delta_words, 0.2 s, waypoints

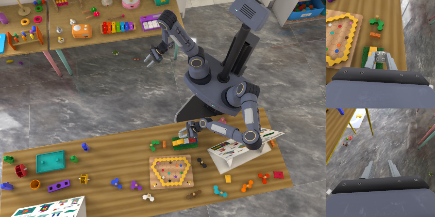R -76 1634 1094, -66 68 -32, -44 0 90, 42. L 169 1716 573, -64 77 -9, -13 0 99, 30. Base. Camera 2579, 2 91 41, 100 -2 0

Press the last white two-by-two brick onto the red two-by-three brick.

R right 0 tipaway 0 L right 50 near 13 tipaway 1 ccw 1 close 30 B500500500
